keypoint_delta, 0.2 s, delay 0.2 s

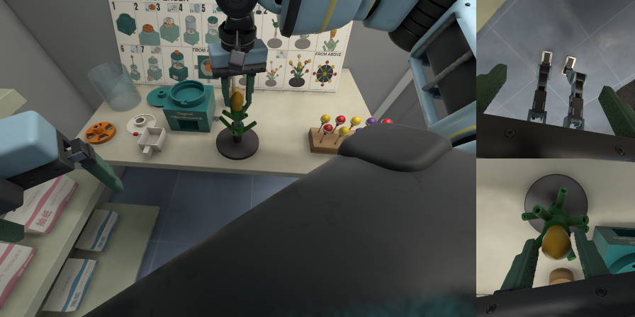R -1 289 382, 0 100 -2, -98 0 -22, 44. L -225 235 88, 0 100 0, 84 0 54, 110. Base. Camera 456, 0 82 57, 100 0 0

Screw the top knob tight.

R500500500480499495519499504 L500500500 B500500500
